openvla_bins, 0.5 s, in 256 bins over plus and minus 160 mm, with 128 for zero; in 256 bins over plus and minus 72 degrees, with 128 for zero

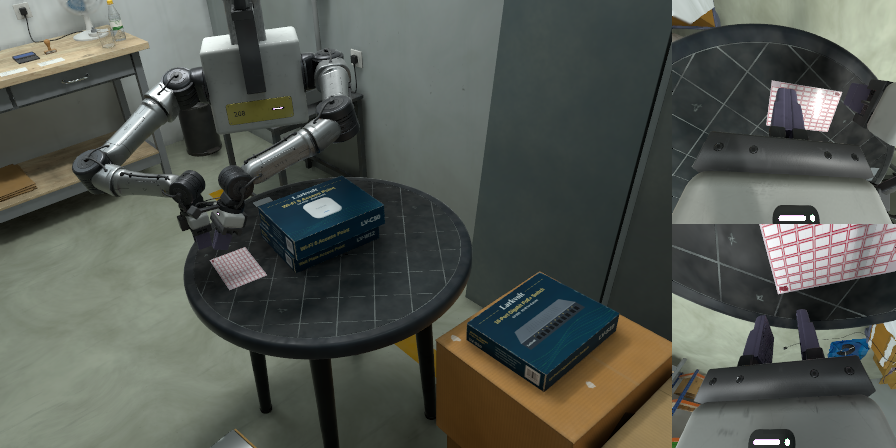R -377 45 1664, 10 82 57, 46 47 -75, 32. L -299 53 1534, -28 90 34, -49 -44 76, 0. Base. Camera 1724, -9 -84 -54

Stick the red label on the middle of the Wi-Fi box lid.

129 154 144 125 126 128 86 133 183 163 127 128 128 3 128 128 128
